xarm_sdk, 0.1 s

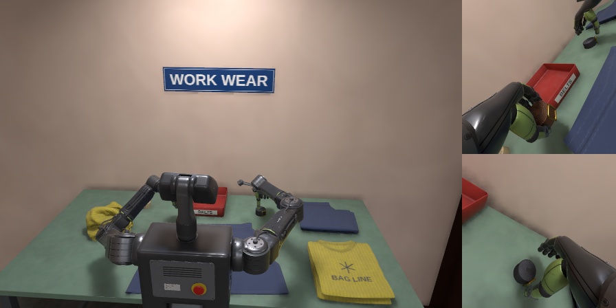R 719 -250 80, 14 -3 -99, 96 -23 14, 80, tips 15 -1 124, 21 94 125, 4 94 125, -12 95 122, -28 94 107. L 611 163 123, 21 -10 -97, -87 43 -24, 50, tips 15 -13 124, 21 -78 126, 4 -79 126, -12 -72 122, -27 -75 109. Base. Camera -865 -206 994, 92 7 -37, 8 -100 0
right.set_servo_cartesian([718.7, -249.8, 80.1, 171.8, -0.2, 76.9])
right.set_gripper_position(709)
right.move_thumb(15.1, -0.8, 124.5)
right.move_index(21.0, 94.1, 125.2)
right.move_middle(4.1, 94.4, 125.3)
right.move_ring(-12.4, 95.1, 121.6)
right.move_little(-27.8, 94.2, 107.4)
left.set_servo_cartesian([610.8, 163.2, 123.3, -166.3, 0.2, -116.5])
left.set_gripper_position(441)
left.move_thumb(15.2, -13.5, 124.3)
left.move_index(21.0, -77.8, 125.5)
left.move_middle(4.4, -78.7, 125.7)
left.move_ring(-12.3, -72.3, 121.6)
left.move_little(-27.4, -74.6, 109.0)
base.move(0.0, 0.0, 0.0)

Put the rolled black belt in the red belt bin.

right.set_servo_cartesian([720.7, -250.5, 71.4, 171.8, -0.1, 76.5])
right.set_gripper_position(711)
right.move_thumb(15.2, -0.6, 124.3)
right.move_index(21.0, 93.6, 125.2)
right.move_middle(4.1, 94.6, 125.3)
right.move_ring(-12.5, 95.4, 121.7)
right.move_little(-28.1, 96.1, 106.5)
left.set_servo_cartesian([643.5, 132.8, 121.9, -165.4, 0.1, -113.0])
left.set_gripper_position(309)
left.move_thumb(15.6, -29.1, 122.3)
left.move_index(20.9, -68.9, 124.5)
left.move_middle(4.7, -71.1, 124.1)
left.move_little(-27.3, -74.4, 109.0)
